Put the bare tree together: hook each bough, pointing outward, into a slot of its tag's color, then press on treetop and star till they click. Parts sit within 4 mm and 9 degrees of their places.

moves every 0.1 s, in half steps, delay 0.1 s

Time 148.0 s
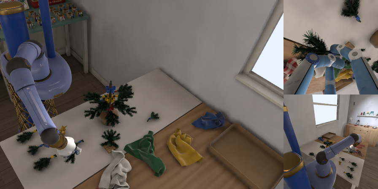C543 R447775420529591531554458573011t500520621i508503647m489503648e388679461

R486552473511528499500
R507536498506518499500
R523522516502510501500
R529512524
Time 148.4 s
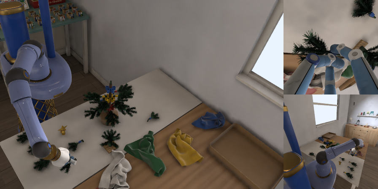C543 R445785415535588531566453559011t500520621i508503647m489503648e386691457

R528512526500500500500
R526514525
R526520525
R523524522
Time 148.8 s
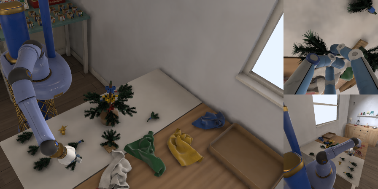C543 R452789421535588531566453558011t500520621i508503647m489503648e390690457

R519530518
R516534516
R511534512
R508530506
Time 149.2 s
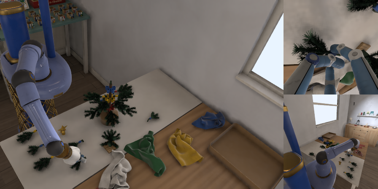C543 R455795424535588531566453559011t500520621i508503647m489503648e391693457

R503520503
hold
hold
hold
Rt500500497i509505499m492505500
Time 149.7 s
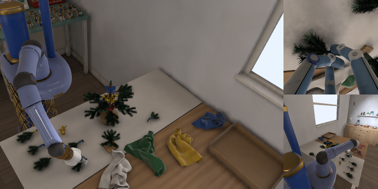C543 R456798425535588531566453559011t500520621i508503647m489503648e392696457

hold
Rm491505499
Ri508505501m495503500
Rt500500501i503503501m500502500
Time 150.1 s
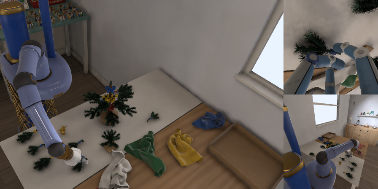C543 R456798425535588531566453559021t500520618i515507646m482507648e392696457

Ri500502501m502501500
Rt500500501m503500499
Rt500500502i498500500m502500499
hold
Rt500499503
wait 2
R501502498501494498500
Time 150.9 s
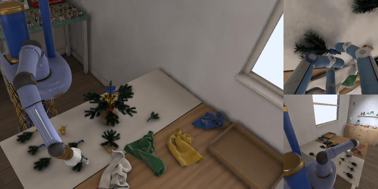C543 R456798425535588531566453559023t500519622i517510647m483509647e392696457

R503504497501486498500
R504506495501484498500
R504506495501486498500
R501504498501492498500
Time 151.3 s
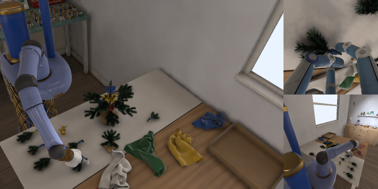C543 R456799424533588535560452564022t500519623i517510647m484509647e395701457

hold
R500500500
hold
Ri492495500m508495500
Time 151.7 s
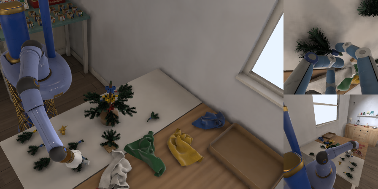C543 R457799424532587536559451565022t500519623i517510647m484509647e395702457

Ri491495500m509495500
Ri492495500
Ri494497499m506497499
Ri491496497m508496497
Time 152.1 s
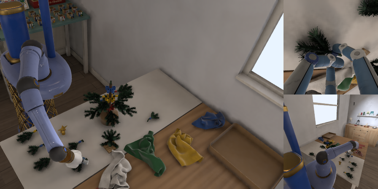C543 R457799424532587536559451565013t500519623i511506648m489506648e395702457

Ri487494495m511495496
Ri485494494m514494494
Rt500501497i483494492m516494493
Rt500501496i481494490m518494491
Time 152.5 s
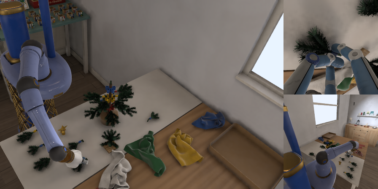C543 R457799424532587536558451565011t500519622i510504649m490504648e395702457

Rt500501497i480496489m520495489
hold
hold
hold
R500484500
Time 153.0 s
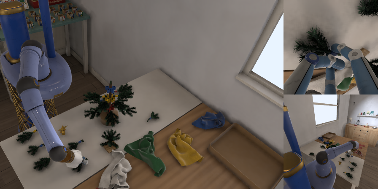C543 R457799424532587536558451565011t500520619i510504648m491503648e395702457

R502460501497498500500
R511428515494488501500
R520408532490478500500
R534396549486466501500
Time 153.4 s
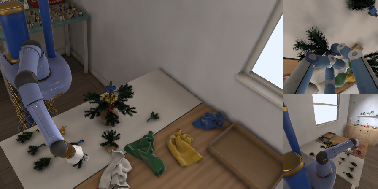C543 R459786427530589535553454571011t500520619i510503648m491502648e394689459

R541396560482458503500
R549398569482450503500
R551400573483448502500
R555402574485446503500
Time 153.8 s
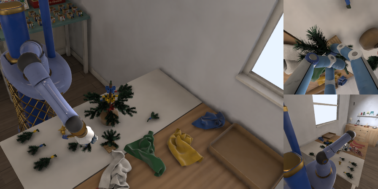C543 R468765440517594530526466590011t500520619i510503648m491502648e400671468

R557406576486446504500
R557410576491448505500
R557410578493448505500
R557412578493448505500
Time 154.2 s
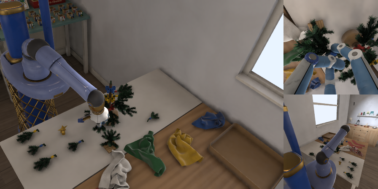C543 R479747454505596526495474596011t500520619i510503648m491502648e407663476

R559414580496448505500
R558416584498448506500
R555422584501450506500
R551428589502452507500
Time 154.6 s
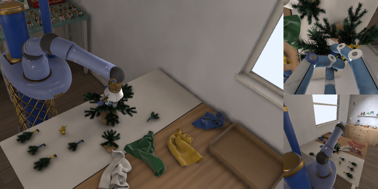C543 R492727474491597522456476587011t500520619i510503648m491502648e422661488

R541444589505458507500
R521472578503468505500
R500498562503478503500
R486518545
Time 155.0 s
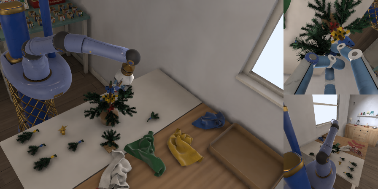C543 R497719489482596520438473574011t500520619i510503648m491502648e429662495

R480526530502498501500
R486518517
R493508505
hold
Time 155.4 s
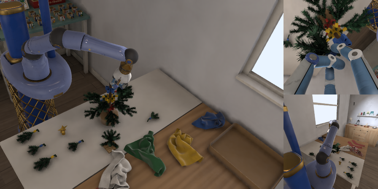C543 R494724495481596521437472572011t500520619i510503648m491502648e426658496

hold
R500498500
hold
R500498500
R501498498
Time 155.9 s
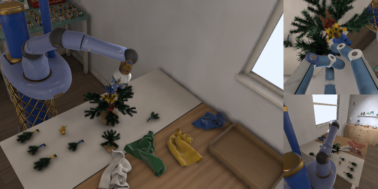C543 R494723495481596521437472572011t500520619i510503648m491502648e426658496

hold
hold
hold
R495510506505494497500
R491520511508490494500
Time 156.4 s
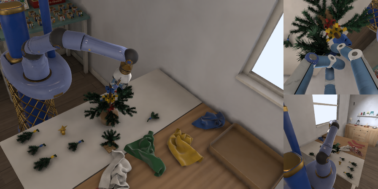C543 R494723495481596521436472572011t500520619i510503648m491502648e426658495

R490520509
R492516506501498498500
R496512505
R499510502
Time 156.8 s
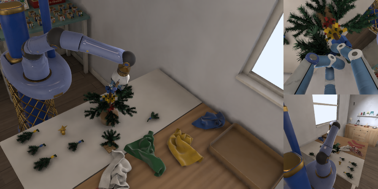C543 R493728497483596523433471568011t500520619i510503648m491502648e424657494

R499508502
R499506502
R499504502498500499500
hold
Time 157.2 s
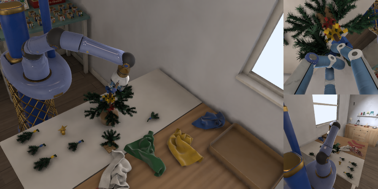C543 R493729497483596523433471568011t500520619i510503648m491502648e424657494

R500500500
hold
hold
hold
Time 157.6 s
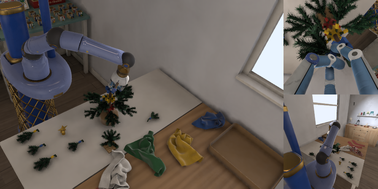C543 R493730497483596523432472568011t500520619i510503648m491502648e424657494

hold
R500502500
hold
hold
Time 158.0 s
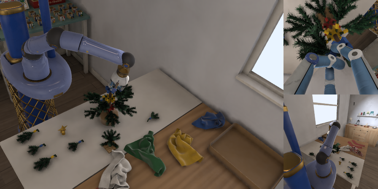C543 R492730497483596523432472568011t500520619i510503648m491502648e424657494

hold
hold
R500500500500500497500
R499502502498500496500
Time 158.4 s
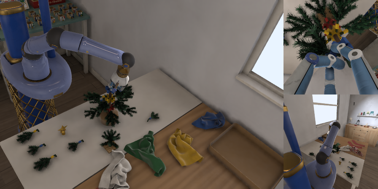C543 R492730497483596523432472568011t500520619i510503648m491502648e424657494

hold
hold
hold
R497502500498500499500
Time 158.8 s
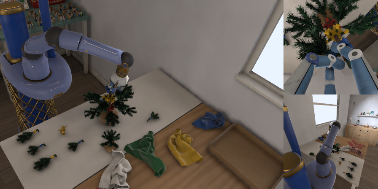C543 R492730497485596522432474568011t500520619i510503648m491502648e423656494

R496506502497500497500
R497508503495500496500
R499510502494500495500
R499510502495500496500
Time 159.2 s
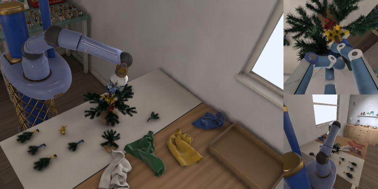C543 R492732497487597519431477569011t500520619i510503648m491502648e421654494

R499506502
R500504500
hold
hold
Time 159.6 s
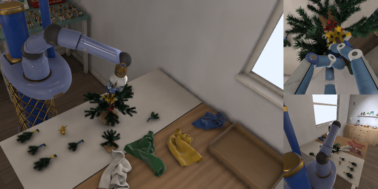C543 R492733497488598518431479569011t500520619i510503648m491502648e421654494

hold
Rt500499503i506504500m495503500
Rt500499504i509505500m491505500
Ri509505499
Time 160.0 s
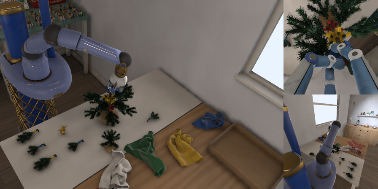C543 R492733497488598518431479569012t500520620i511503648m490502648e421654494

Ri508505500m491506500
Rt500500499i502503500m498503500
Rt500500498i499501500m501502500
Ri497500499m503501499
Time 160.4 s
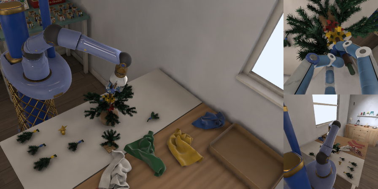C543 R492733497488598518431479569025t500519623i520509647m481508647e421654494

hold
Rt500500501
hold
Rt500500502
hold
R500498500502500501500
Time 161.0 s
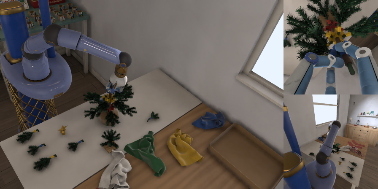C543 R492733497488598518431479569022t500519623i517509646m484509646e421654494

R504488495509500508500
R512476489517500517500
R522458477516500516500
R530444470509504510500
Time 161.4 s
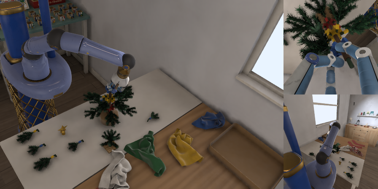C543 R493729496481595526433468567022t500519623i517509646m484509646e424658493

R526438475495522509500
R520446485483544512500
R506462505473562517500
R495480522471574520500
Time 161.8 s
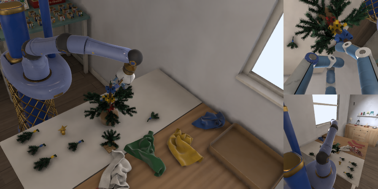C543 R498717492480595524458470586022t500519623i517509646m484509646e432663498

R489496532469580521500
R485502537469580519500
R485506540470580517500
R483510543469580516500
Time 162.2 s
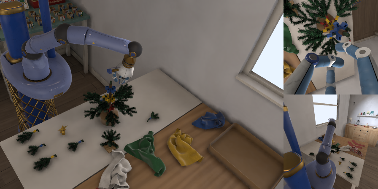C543 R496717498478596516510486599022t500519623i517509646m484509646e430657503

R483514543467580514500
R481516544469580513500
R481518544468580510500
R481520544467580509500
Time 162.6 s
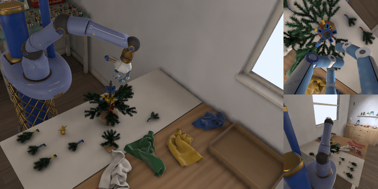C543 R492721509476597506569513571022t500519623i517509646m484509646e427648514

R480522546465580508500
R480526546466580506500
R480530546465580502500
R481534544464580499500
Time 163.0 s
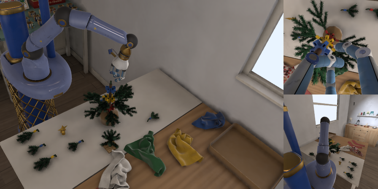C543 R488726518473596497595527516022t500519623i517509646m484509646e426644524

R481538544464580499500
R481542542464580496500
R479550537463580495500
R479556535464580493500
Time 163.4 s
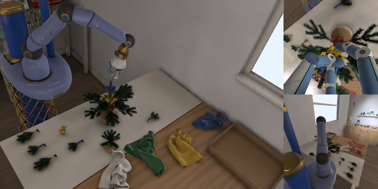C543 R484736527471595488586521454022t500519623i517509646m484509646e428644533

R479562532464578491500
R479568529463578488500
R478572526463578488500
R478576526463578485500
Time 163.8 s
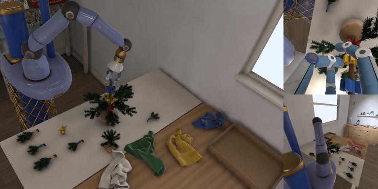C543 R480748532469593481553501415022t500519623i517509646m484509646e430646540

R480580525462578484500
R478584526461578481500
R480588525460576480500
R480588525460574480500
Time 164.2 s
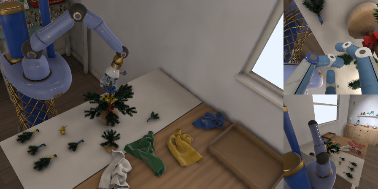C543 R476766538467591474497472404022t500519623i517509646m484509646e436653550

R482584524462572477500
R484580523465566476500
R486562517471550481500
R490544512480534486500
